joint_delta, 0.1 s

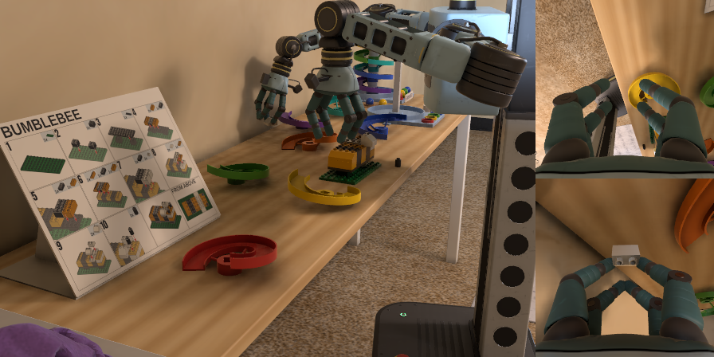R joints 97 55 -110 87 -80 55 78, 582 -263 75, 28 24 -93, -65 76 0, 24, tips 18 -19 130, 19 21 131, -19 4 130, -19 -4 130. L joints 105 103 -88 131 -81 105 0, 307 390 191, -1 -1 -100, 87 -50 0, 37, tips 18 27 131, 19 -27 131, -19 -26 131, -19 26 131. Torso joints 569. Base. Camera 188 1657 492, 19 -94 -30, -98 -20 0

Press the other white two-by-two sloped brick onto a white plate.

R566491486628404527803485t500531483i500452466m500461462r500539462 L500500500499500500499499t500500500i500501500m500500500r500500500 B500500500
